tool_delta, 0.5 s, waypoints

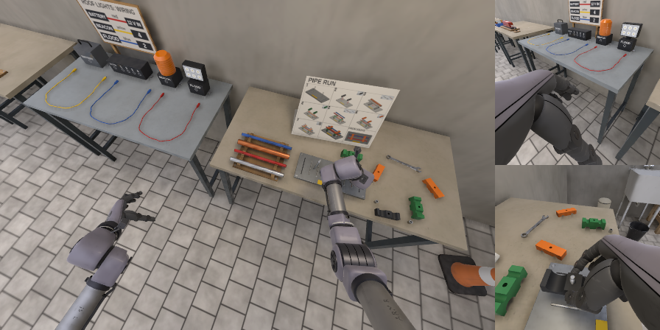R 492 768 346, 17 87 47, 87 9 -49, 13, tips 16 28 124, 22 66 125, 5 45 63, -12 43 55, -28 40 51. L -381 684 175, 41 85 34, 64 0 -76, 96, tips 15 12 123, 26 -105 124, 5 -106 125, -16 -106 122, -40 -102 103. Base. Head 0 63. Camera 853, 0 89 45, 100 0 0

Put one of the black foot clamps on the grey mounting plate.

R472505549500500500487t504523493i498478492m500500500r500500500l500500500 L500500500 B500500500
